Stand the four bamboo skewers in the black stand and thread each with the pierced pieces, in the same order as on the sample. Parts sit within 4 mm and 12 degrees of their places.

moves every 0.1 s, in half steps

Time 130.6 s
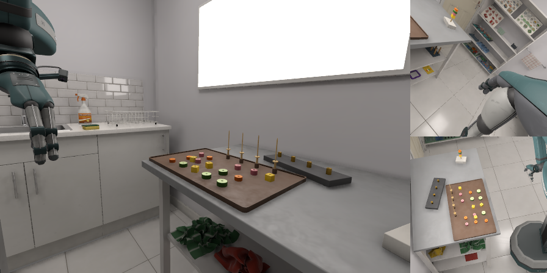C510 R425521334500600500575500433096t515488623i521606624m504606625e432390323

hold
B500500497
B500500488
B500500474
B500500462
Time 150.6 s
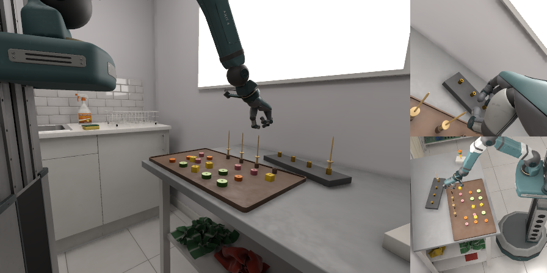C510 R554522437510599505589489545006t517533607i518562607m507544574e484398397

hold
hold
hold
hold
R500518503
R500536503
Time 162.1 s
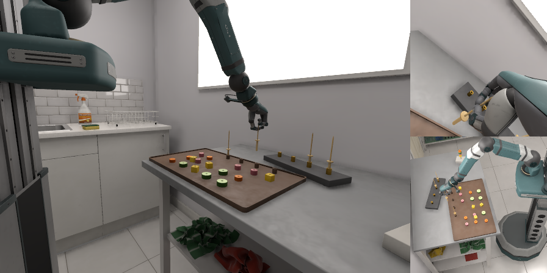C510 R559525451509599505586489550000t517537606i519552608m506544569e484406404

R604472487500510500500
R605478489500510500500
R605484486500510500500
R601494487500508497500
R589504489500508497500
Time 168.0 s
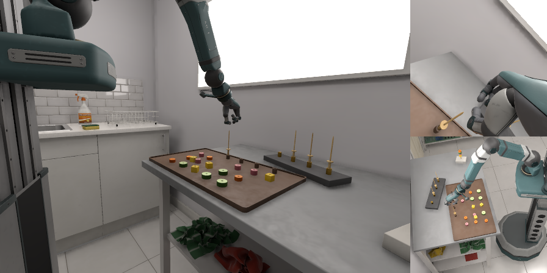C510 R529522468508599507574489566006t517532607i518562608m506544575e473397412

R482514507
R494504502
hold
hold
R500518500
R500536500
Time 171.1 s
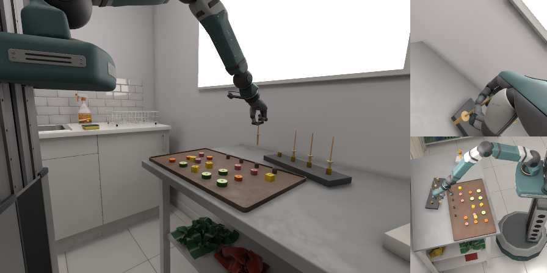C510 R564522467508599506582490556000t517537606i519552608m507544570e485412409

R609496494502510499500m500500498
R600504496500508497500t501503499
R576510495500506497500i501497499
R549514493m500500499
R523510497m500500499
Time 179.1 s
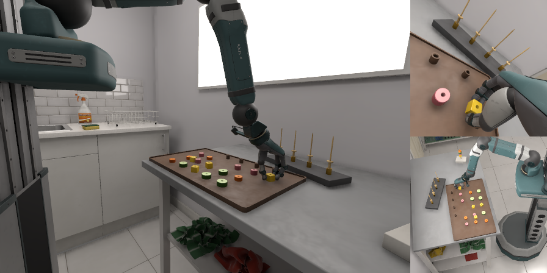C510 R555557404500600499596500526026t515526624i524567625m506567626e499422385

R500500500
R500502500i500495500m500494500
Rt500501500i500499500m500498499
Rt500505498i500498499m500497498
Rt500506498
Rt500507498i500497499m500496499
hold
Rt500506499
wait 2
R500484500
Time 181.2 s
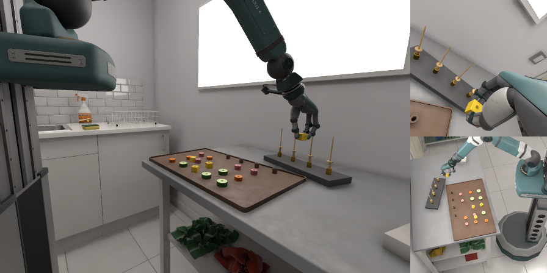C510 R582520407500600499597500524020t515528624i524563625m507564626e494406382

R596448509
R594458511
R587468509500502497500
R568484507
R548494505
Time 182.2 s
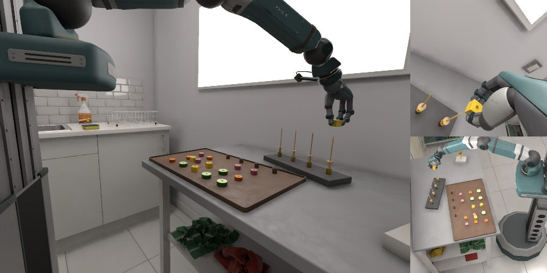C510 R609510409501600499597500523020t515528624i524563625m507564626e501425382

hold
R498500501
hold
hold
hold
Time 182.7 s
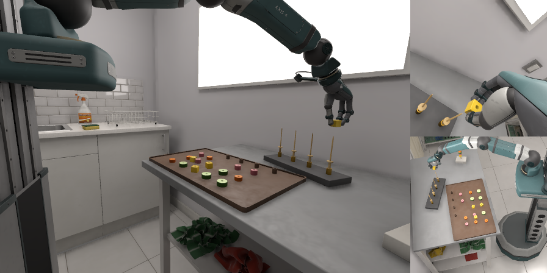C510 R608510409501600499597500523020t516529625i524563625m507564626e501425382

R501514502
R501528504
R500534503
R501530502500500500500
R500526500
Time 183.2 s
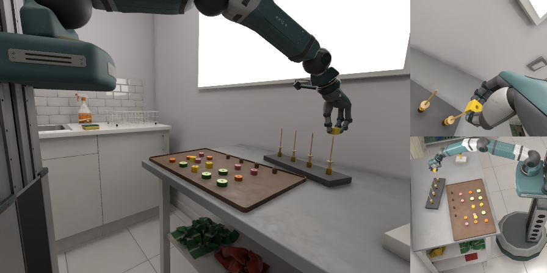C510 R609518410500600499597500523020t516529625i524563625m507564626e501430383

R500520500
R500522500
R500528500
R500542500
R500556500
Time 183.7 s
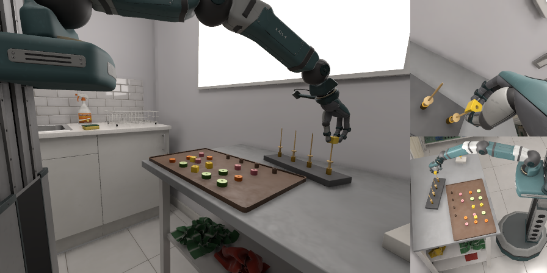C510 R609526410500600499597500523020t516529625i524563625m507564626e502436383

R500564500
R500562500
R500552500
R500538500t500505499i499498500m500497499
R500522500t500502500i500499500m500499500
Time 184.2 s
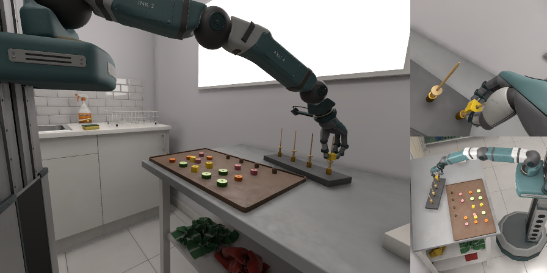C510 R608540410500600499597500523020t516528625i524563626m507564626e502451383

R500510500t500499500i500501500m500501500
Rt500497500i500503500m500503500
Rt500495500i500505500m500505500
Rt500496500
Rt500499500
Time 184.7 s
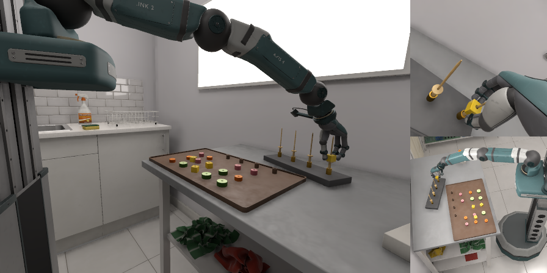C510 R609540410500600499597500523030t516524625i524568626m507569626e502452383

R500498500
R500484500m500500499
R500466500
R500440500
R499424498
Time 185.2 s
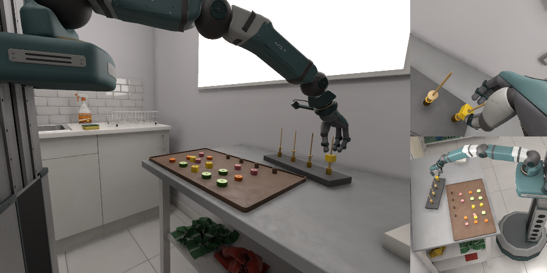C510 R609531410501600499597499523030t516524625i524568626m507569625e503444383

R499418498
R494424499t499499500i499501500m500501500
R478442502
R457458504i500501500
R430476506500498503500
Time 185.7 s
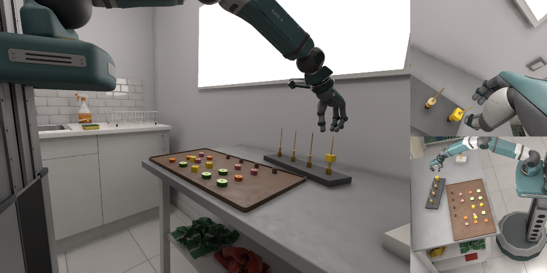C510 R602515410501600499597499523031t515524625i524569626m507570625e500423383

R410492507500496503500
R400510507500496500500
R398522508500496500500
R400532510500494503500
R404540509500494503500
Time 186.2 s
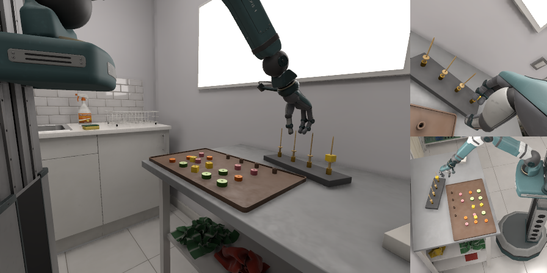C510 R575520412501600500596499528031t515524625i524569626m507570625e491403385

R408548508
R410556507501496502500
R415562507500494503500
R421568508498494501500
R431570507500494500500
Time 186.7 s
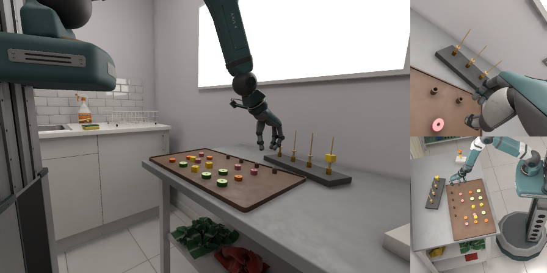C510 R553536414500600500595500532031t515524625i524569626m507570625e490403388

R443568506500496500500
R460552505
R474538503500498500500
R488520502
hold
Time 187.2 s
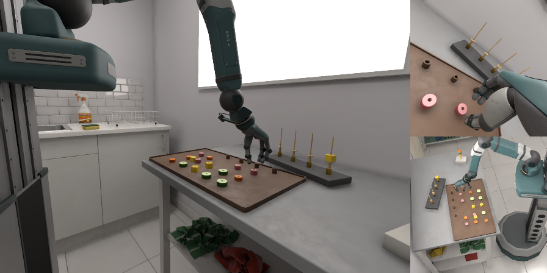C510 R545547415500600500594499534031t515524625i524569626m507570625e493410392

hold
hold
R499510508498498501500
R500524516
R501536514500498500500
R502542509t500507500i500494500m500495500
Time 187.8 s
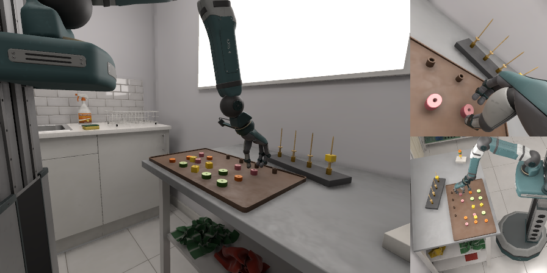C510 R545552417500600500593500536031t515524625i524569626m507570625e494415393

R500538503
R498528501t500507500i500494500m500495500
R498516501t500507499i500494499m500495500
R500506500t500501499i500499499m500495500
Rt501505498i499498499m500499499
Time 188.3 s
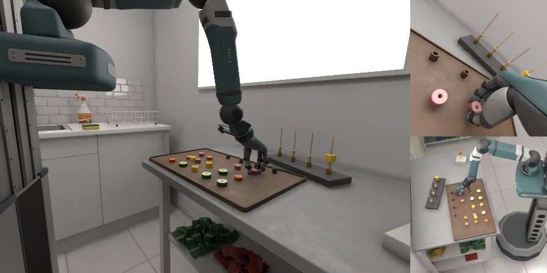C510 R545557418500600500593500536020t515529625i524563625m507564626e496421394

Rt501509497i499497499m499498498
Rt501508498m499499499
hold
R500498500t500506499
R500486500m500497499
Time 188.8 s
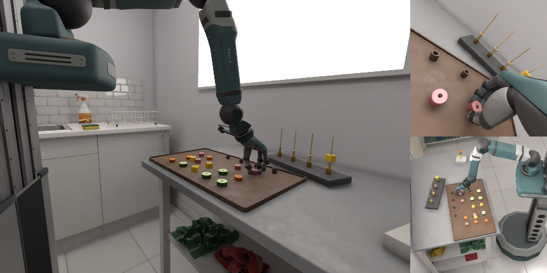C510 R545557418500600500593500536019t515531624i524563625m506565625e496420394

R504470499
R519448498500502500500
R536432496500504500500t500507498
R555426494500504500500
R568426491500506500500
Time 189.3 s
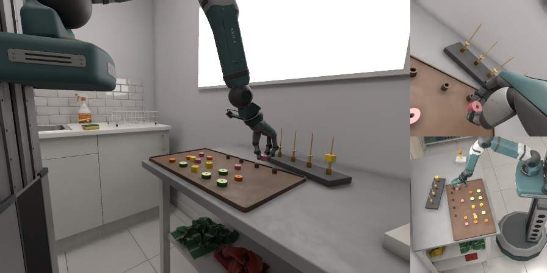C510 R554541417500600500594500533018t515531624i524563625m506565625e493410391

R576428489500506500500
R581432488500506500500
R582438487500506500500
R585442487500506500500
R588446487500506500500
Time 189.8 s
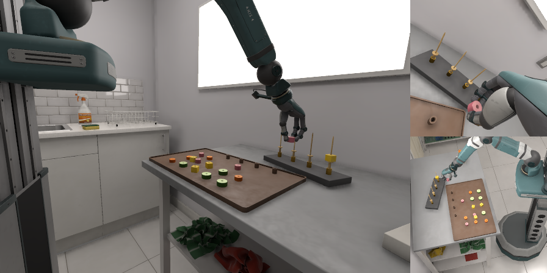C510 R576524414500600500596500528018t515531624i524563625m506565625e492406386

R591448488500506500500
R592452486500506500500
R592458486502506499500
R591466488500506497500
R584476488500504497500
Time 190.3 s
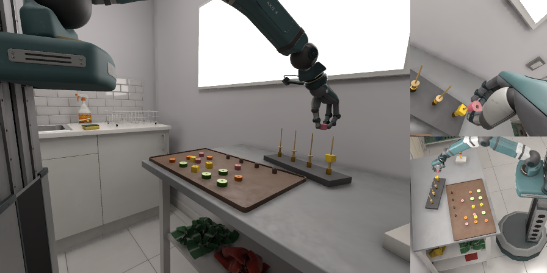C510 R601513411499600500597501522018t515531624i524563625m506565625e498416383

R562488490499504498500
R542496491
R522498495
hold
hold
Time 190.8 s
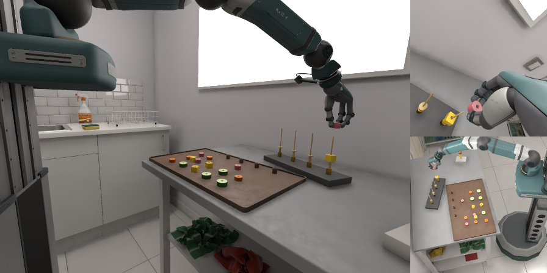C510 R608512409500600500598500521018t515531624i524563625m506565625e501427382

R498512504
R498526507502500499500
R498530507
R498526504
R498522501
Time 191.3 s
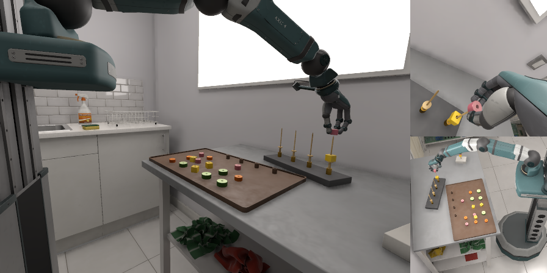C510 R608518410500600500598500521018t515531624i524563625m506565625e501430383

R500520500
R500526500
R500536500
R500548500
R499558498
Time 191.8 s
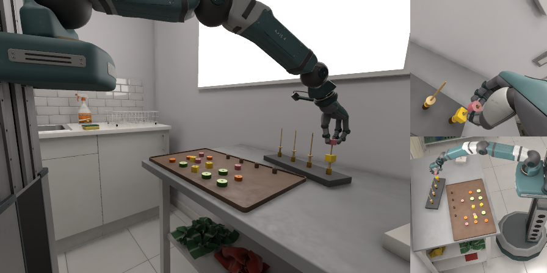C510 R608528410500600500598500521018t515531624i524563625m506565625e502437383

R499552498
R502538499t500504499
R500520500500500500500t500502500i500499500m500499500
R500508500t500499500i500501500m500501500
R500502500t500497500i500504500m500504500
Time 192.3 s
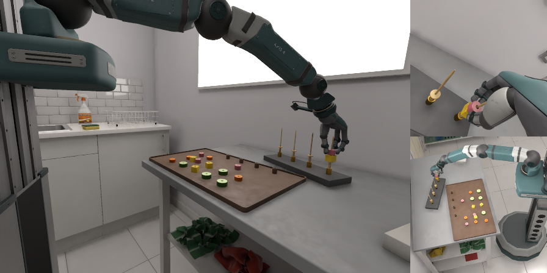C510 R608535410500600500598500521021t515529625i524564625m506566625e503445383

Rt500496500i500505500m500505500
R500500500
Rt500497500i500503500m500501500
R500498500
R500482500
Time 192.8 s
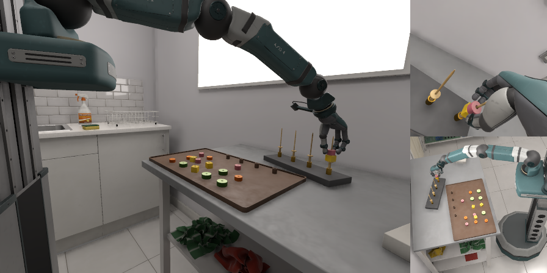C510 R608535410500600500598500521029t514525624i524569625m506570625e503445383

R500464500t501499500
R500442500
R497426500t501494500i500505500m500505500
R489430499
R474446500498498501500
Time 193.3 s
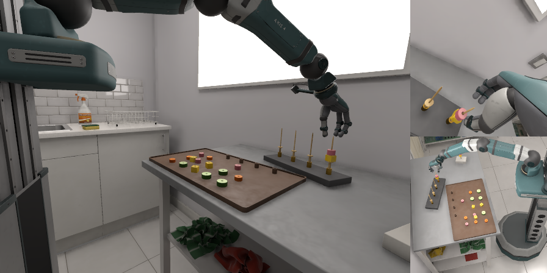C510 R606519410500600500598500521038t515520624i524573625m506574625e501430383

R447464502t500498500
R419476505500496500500
R397490504500496500500
R389502503500496503500
R390512505500494503500
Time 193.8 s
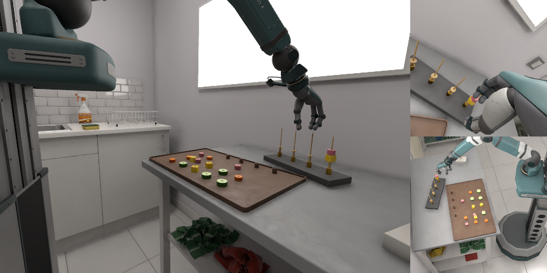C510 R582515411501600500597499525040t515519624i524574625m506574625e493405383

R391520506500494503500
R390526505500494503500
R393530505498494501500
R394534507500492500500
R396540505500494503500
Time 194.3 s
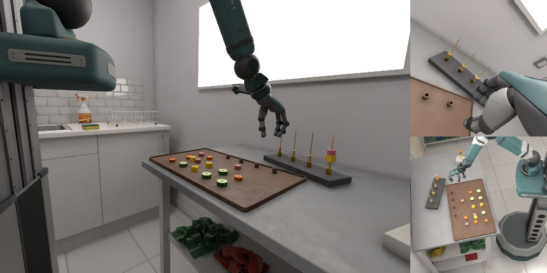C510 R553523412501600500595499531040t515519624i524574625m506574625e485394386

R397544507500492503500
R399550506498492501500
R403554505500492500500
R406560505501492502500
R417564506500492503500
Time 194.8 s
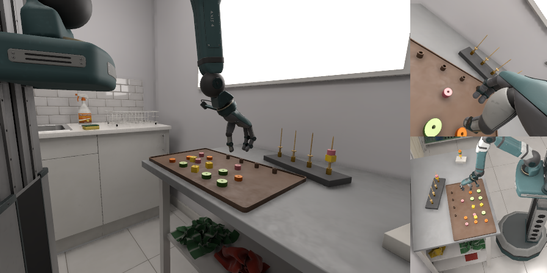C510 R527537413500600500592500538040t515519624i524574625m506574625e485397391

R429562504498492501500
R447550505500494500500
R466536502
R483520501500498500500
R494506502
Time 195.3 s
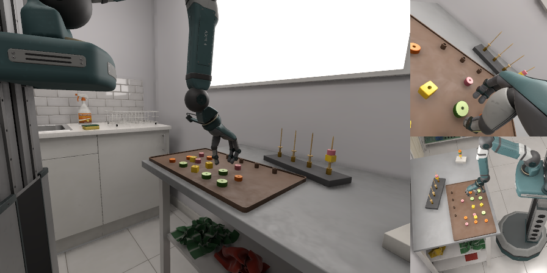C510 R517547414500600500591500542040t515519624i524574625m506574625e489407397

hold
hold
R501510507500498500500
R501522514
R500532513500498500500
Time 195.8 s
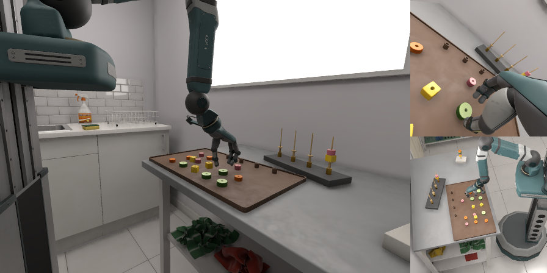C510 R517550416500600500590500543040t515519624i524574625m506574625e489409398

R499540508500498500500t500506500i500495500m500495500
R498536504
R498528501i500495500m500495500
R500514500t500504500i500495500m500495500
R500506500t500499500i500495500m500498500
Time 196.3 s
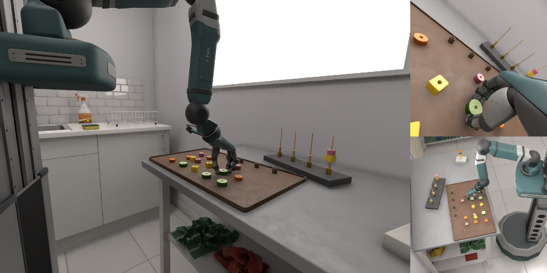C510 R517558417500600500590500544029t516524625i524568626m506569626e492417400

Rt500501500i499499500m500499500
Rt500506499i499499499m500498499
Rt500509498i499499499
Ri500497499m500497499
R500498500
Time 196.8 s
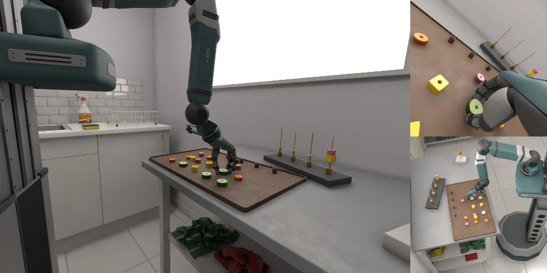C510 R517558417500600500590500544028t515526624i524568625m506569625e492417400

R500484500m500496499
R504466499
R519446498500502500500
R539430497500506500500
R559426496500508500500
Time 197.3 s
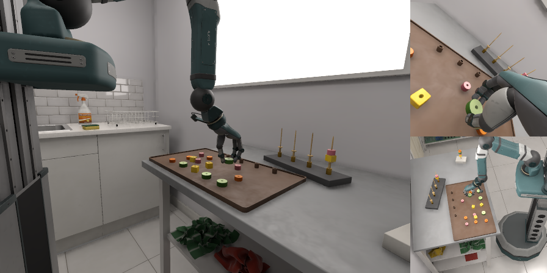C510 R522545416500600500591500541028t515526624i524568625m506568625e489407397

R573430494498508501500
R586434494498508501500
R592440492500510500500
R593446491500510500500
R596450491500508500500
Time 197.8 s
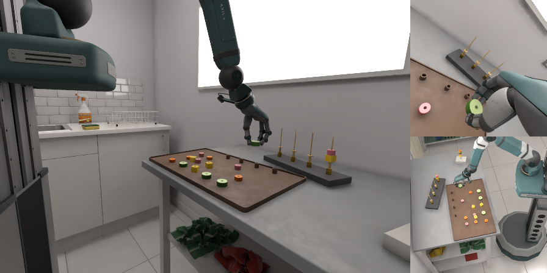C510 R546529415499600500594501534027t515526624i524568625m506568625e485396389

R598454490500508500500
R600456490500508500500
R598460490499508498500
R600462490500506497500
R602466492500506497500
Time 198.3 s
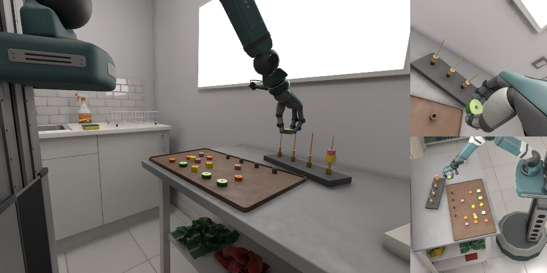C510 R573517412500600500596500527027t515526624i524568625m506568625e489399385

R603468490500506500500
R603472490500506500500
R603476490500506497500
R599482491500506497500
R589488492
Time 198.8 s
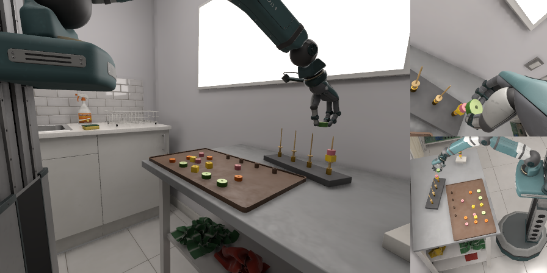C510 R600511410499600500598501522027t515526624i524568625m506568625e497414383

R569496493
R546500496500502497500
R522500498
hold
R500500500
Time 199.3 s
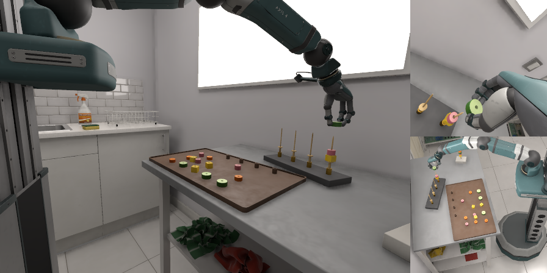C510 R608511409500600500598500521027t515526624i524568625m506568625e501425382

hold
R500502500t501506499
R500516503
R499530506
R499534506
